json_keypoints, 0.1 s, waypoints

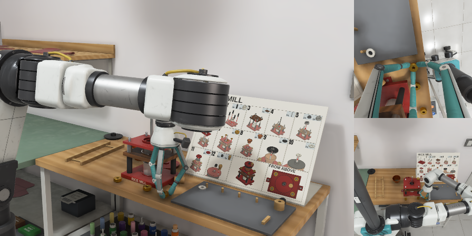R 326 -352 14, 0 0 -100, -71 70 0, 19, tips 0 -15 198, 15 8 199, -13 8 199. Base. Camera -531 -906 471, 83 50 -22, 52 -85 2
{"arm": {"points": [325.6, -352.0, 134.0, 339.8, -365.4, 14.0, 312.0, -337.9, 14.0], "thumb": [0.0, -15.4, 198.3], "index": [14.9, 8.1, 198.7], "middle": [-13.3, 7.9, 198.6]}, "base": [0.0, 0.0, 0.000]}

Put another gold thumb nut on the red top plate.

{"arm": {"points": [326.1, -351.3, 132.9, 335.2, -359.5, 12.9, 317.9, -342.4, 12.9], "thumb": [0.0, -1.4, 193.3], "index": [-6.1, -3.9, 189.7], "middle": [6.7, -2.1, 190.6]}, "base": [0.0, -0.3, 0.000]}
